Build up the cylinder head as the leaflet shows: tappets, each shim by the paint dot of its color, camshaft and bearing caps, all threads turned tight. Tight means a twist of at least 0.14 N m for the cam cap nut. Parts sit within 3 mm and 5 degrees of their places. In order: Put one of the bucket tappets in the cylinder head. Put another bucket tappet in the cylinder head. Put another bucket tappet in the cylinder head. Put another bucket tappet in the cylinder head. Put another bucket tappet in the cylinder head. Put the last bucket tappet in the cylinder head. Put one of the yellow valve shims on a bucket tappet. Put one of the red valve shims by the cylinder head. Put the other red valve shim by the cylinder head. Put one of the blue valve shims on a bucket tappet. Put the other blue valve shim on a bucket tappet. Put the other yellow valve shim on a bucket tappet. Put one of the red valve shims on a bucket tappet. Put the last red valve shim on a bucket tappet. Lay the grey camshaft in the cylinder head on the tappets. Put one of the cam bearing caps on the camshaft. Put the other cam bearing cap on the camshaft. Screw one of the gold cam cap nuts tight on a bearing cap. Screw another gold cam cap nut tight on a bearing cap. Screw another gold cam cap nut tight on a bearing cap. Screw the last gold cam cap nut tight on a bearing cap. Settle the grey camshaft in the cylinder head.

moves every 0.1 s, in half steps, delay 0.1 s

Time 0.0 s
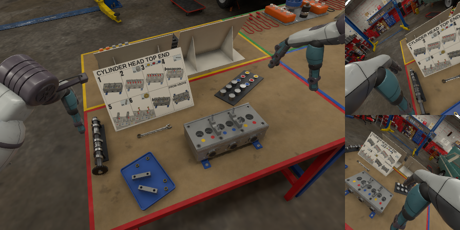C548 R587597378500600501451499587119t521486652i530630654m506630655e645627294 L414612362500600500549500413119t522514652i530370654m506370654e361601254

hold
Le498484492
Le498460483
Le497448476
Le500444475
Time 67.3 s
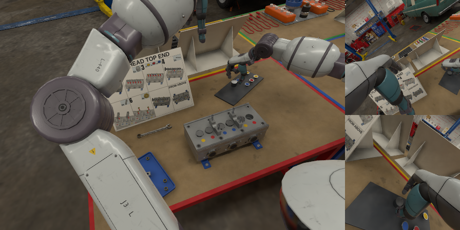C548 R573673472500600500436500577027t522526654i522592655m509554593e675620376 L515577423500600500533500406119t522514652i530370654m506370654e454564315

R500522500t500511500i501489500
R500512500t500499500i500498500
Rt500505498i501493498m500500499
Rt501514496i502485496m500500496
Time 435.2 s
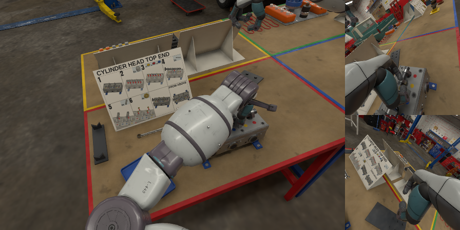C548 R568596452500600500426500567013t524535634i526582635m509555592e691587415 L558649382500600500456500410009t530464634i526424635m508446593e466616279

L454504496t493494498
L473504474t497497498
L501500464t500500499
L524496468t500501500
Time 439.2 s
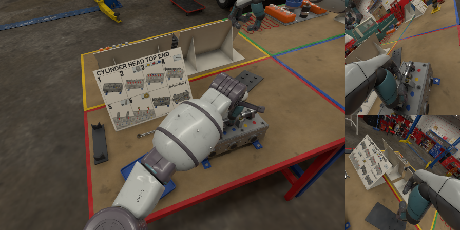C548 R567596453500600500426500567013t524535634i526582635m509555592e691587415 L550649380500600500457500410005t525459632i526422636m508446593e464617271

L536500481
L550502488i501503498
L559502505t500501501i501504498
L561500517i501504498
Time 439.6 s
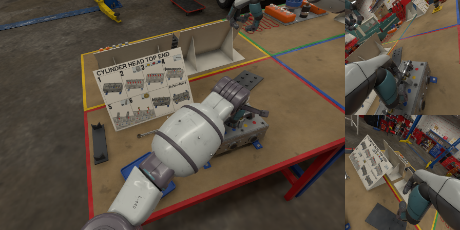C548 R566597453500600500425500567013t524535634i526582635m509555592e690587415 L551649378500600501459501409007t524460633i526421636m508446593e464616271

L549498522
L532494520i499494501
L508494518i499493502e505492512
L473498513
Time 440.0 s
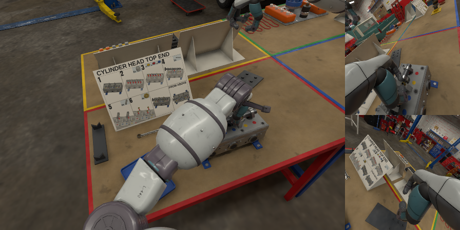C548 R568596452500600500426500567013t524535634i526582635m509555592e691587415 L556649382501600500457500410009t523465635i527426634m508446593e466617278

L463504493t502493497
L470504472t500494497
L497500464t500498499
L523498469t499500500
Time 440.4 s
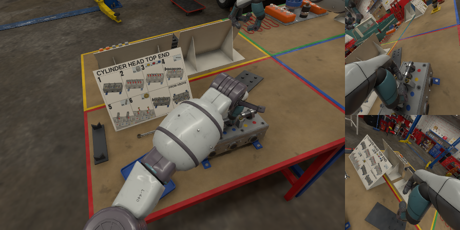C548 R568596453500600500426500567013t524535634i526582635m509555592e691588415 L550649381500600500456500410006t525460633i527423635m508446593e464617272

L537498481t500501500
L550504488
L560504503t500501500i501503499e514488542
L563502518
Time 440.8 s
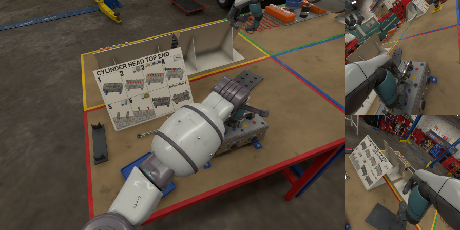C548 R566596453500600500425500567013t524535634i526582635m509555592e690587415 L551649378500600501459501409006t524460633i526422635m508446593e464617271

L549500522
L532496520
L516494517i498488504
L479498514i499496501
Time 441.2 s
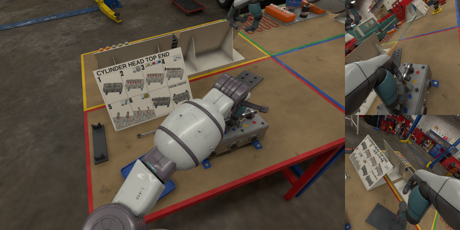C548 R567596452500600500425500567013t524535634i526582635m509555592e690588415 L555649382502600500457501410006t523462634i527426634m508446593e466617277

L465504493t502494497i500499500
L470504472t501494497i500501500
L494500465t500498499e493496471
L521498473e499488490
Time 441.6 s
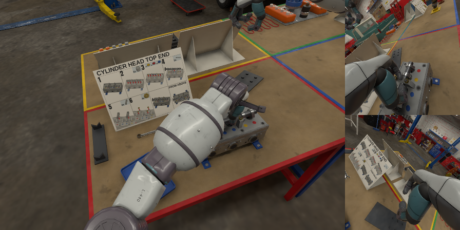C548 R568596453500600500426500567013t524535634i526582635m509555592e691588415 L551649380500600500456500410006t524461633i526422635m508446593e464618273

L527498496t500501501
L529502513
L527502512i500501499
hold
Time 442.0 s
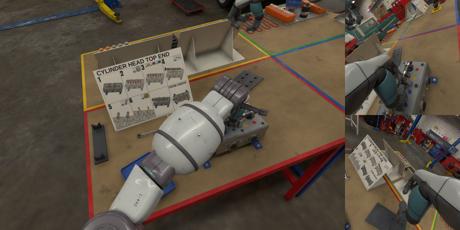C548 R566596452500600500425500567013t524535634i526582635m509555592e690587415 L551649380500600500458500409004t524461633i527427634m508446593e464616273

Li499495501
Li499494502
Li499493502
L512496499i499492502
